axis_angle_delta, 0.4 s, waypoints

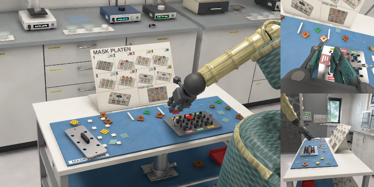R 689 -80 125, 64 -12 -76, -19 -98 -1, 29. Camera -551 823 963, 77 -45 -46, -48 -88 6

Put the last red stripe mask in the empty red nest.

position: -3.2 -4.0 -3.1; rotation: -0.01 0.00 1.00 7.2; gripper: 2.0
